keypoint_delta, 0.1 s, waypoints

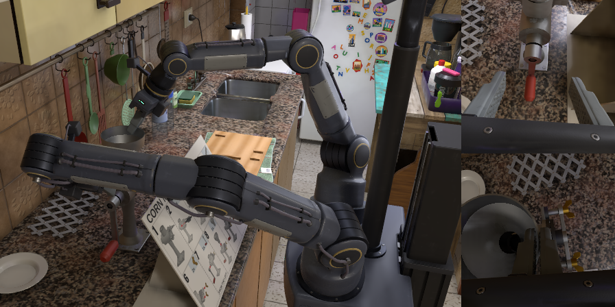R -235 533 1157, -51 85 8, 30 9 95, 4. L -285 581 937, 16 71 69, 97 1 -24, 70. Base. Camera 853, 1 46 89, 100 -3 0

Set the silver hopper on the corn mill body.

R499500500494499478508502523 L500501500499499500499499499 B500500500
